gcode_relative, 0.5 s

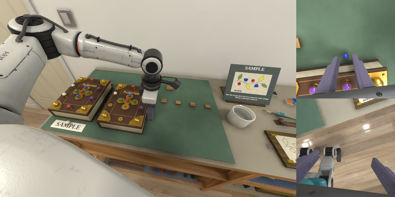R 311 -309 295, 0 0 -100, -17 -98 0, 128. L 427 168 54, 0 0 -100, -95 -30 0, 32. Base. Head 27 46. Camera 142 37 479, 62 32 -72, 46 -89 0

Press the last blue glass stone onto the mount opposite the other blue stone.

T2 G91 G1 X0.6 Y0.3 Z-28.4
